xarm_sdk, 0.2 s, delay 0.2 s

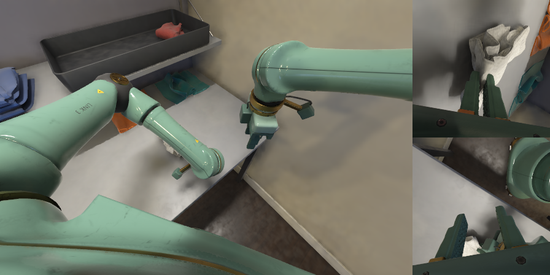R 411 -25 215, 0 0 -100, -97 -23 0, 41. L 409 185 51, 48 54 -69, 46 51 72, 7. Base. Head 17 54. Camera 135 22 565, 55 17 -81, 30 -95 0
right.set_servo_cartesian([410.6, -25.5, 214.7, -179.9, 0.1, -76.8])
right.set_gripper_position(315)
left.set_servo_cartesian([408.6, 184.7, 50.7, 133.7, -0.3, 138.0])
left.set_gripper_position(56)
base.move(0.0, 0.0, 0.0)
head.move(17.3, 54.4)

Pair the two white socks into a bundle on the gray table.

left.set_servo_cartesian([393.4, 167.6, 34.8, 131.3, -0.2, 138.0])
left.set_gripper_position(51)
base.move(-0.1, 0.0, 0.0)
